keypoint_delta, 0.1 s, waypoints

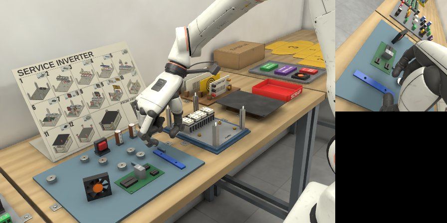R -45 464 800, 0 100 0, -76 0 -65, 24, tips 23 34 155, 24 99 156, 9 61 105, -14 57 94, -30 56 85. Base. Camera 512, -3 42 91, 100 7 0

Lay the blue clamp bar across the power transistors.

R505520487493500494505499504t501506499i501496500m500500500l500500499 B500500500
